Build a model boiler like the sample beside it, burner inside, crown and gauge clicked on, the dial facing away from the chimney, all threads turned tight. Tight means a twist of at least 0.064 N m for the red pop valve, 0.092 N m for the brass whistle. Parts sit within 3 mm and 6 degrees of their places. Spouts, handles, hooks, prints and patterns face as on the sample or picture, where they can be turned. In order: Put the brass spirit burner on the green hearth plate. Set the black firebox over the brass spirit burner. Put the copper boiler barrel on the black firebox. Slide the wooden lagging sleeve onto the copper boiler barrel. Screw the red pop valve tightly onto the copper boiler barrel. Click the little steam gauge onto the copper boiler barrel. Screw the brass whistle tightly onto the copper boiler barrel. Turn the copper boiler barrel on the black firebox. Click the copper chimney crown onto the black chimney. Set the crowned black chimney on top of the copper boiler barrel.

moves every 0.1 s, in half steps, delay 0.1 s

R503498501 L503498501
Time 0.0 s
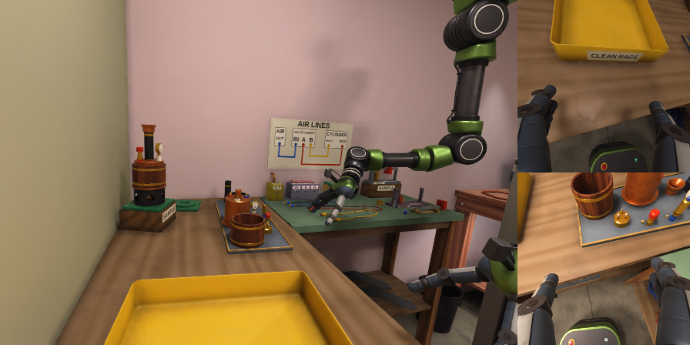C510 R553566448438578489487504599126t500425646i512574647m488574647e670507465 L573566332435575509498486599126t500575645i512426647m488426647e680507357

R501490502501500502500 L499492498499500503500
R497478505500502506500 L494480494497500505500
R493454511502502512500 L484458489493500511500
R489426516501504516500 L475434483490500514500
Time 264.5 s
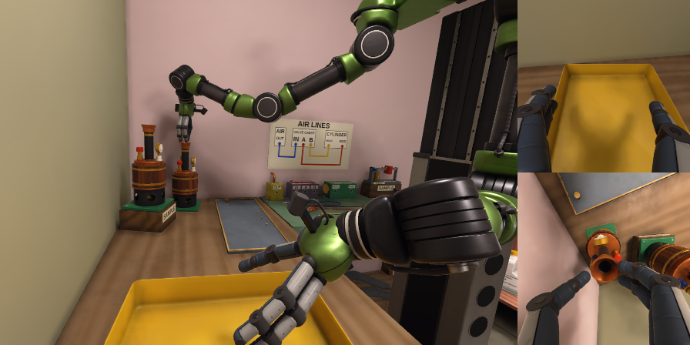C510 R424513515496600499499498400039t500472645i512528646m488528647e508483485 L500553324419558491491503600126t500575645i512426647m488426647e615526366

R562436483510500541500t500494500i500505500m500505500
R589484477510500541500
R599522475511500537500
R591538477510500533500
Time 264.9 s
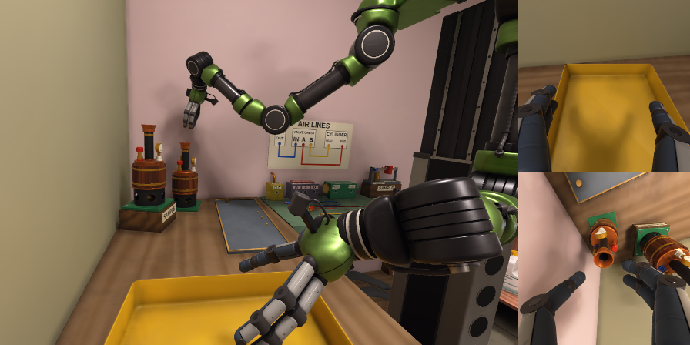C510 R432501513474597504499503400052t500465645i512534646m488535647e518495483 L500553324419558491491503600126t500575645i512426647m488426647e615526366

R568538484506500525500
R547530489504500518500
R525516494
hold
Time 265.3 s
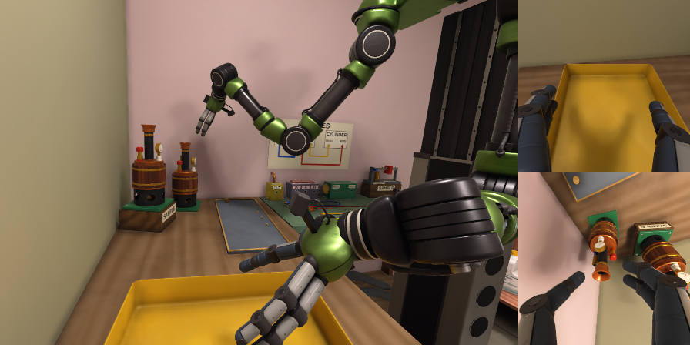C510 R444507510458591508498508400053t500465645i512535646m488535647e535510479 L501553324419557491491503600126t500575645i512426647m488426647e615526366

hold
hold
hold
hold
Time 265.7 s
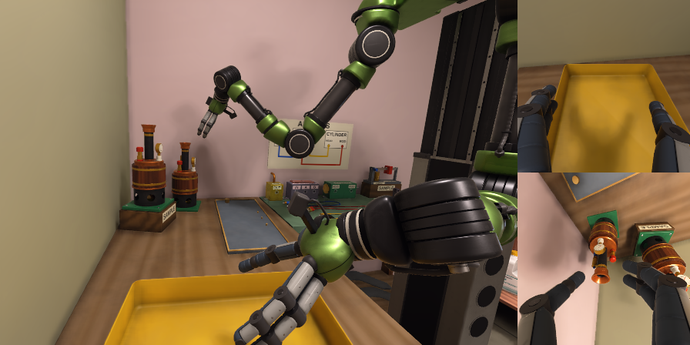C510 R445508510457590508498508400053t500465645i512535646m488535647e537512479 L500553324419558491491503600126t500575645i512426647m488426647e615526366

hold
hold
hold
hold
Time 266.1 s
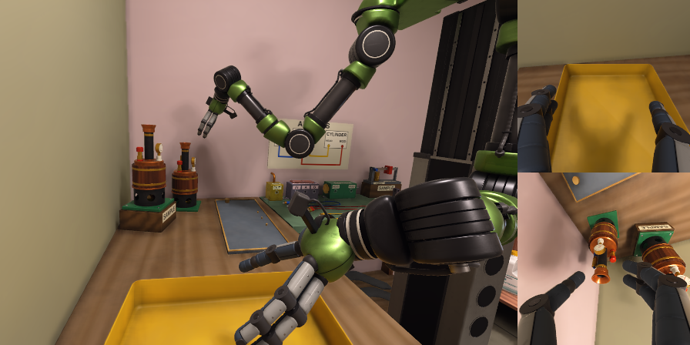C510 R445508510457590508498508400053t500465645i512535646m488535647e537512479 L500553324419557491491503600126t500575645i512426647m488426647e615526366

hold
hold
hold
hold
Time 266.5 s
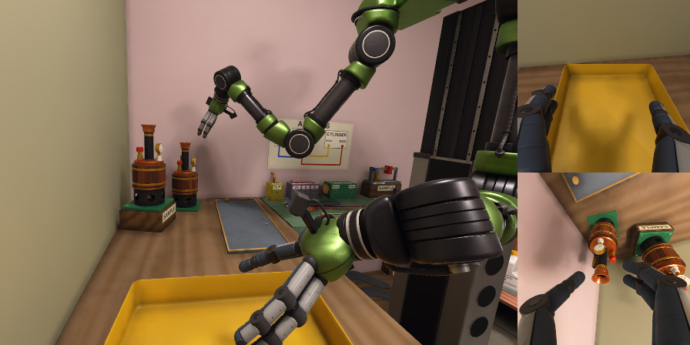C510 R445508510457590508498508400053t500465645i512535646m488535647e537512479 L500553324419558491491503600126t500575645i512426647m488426647e615526366

done
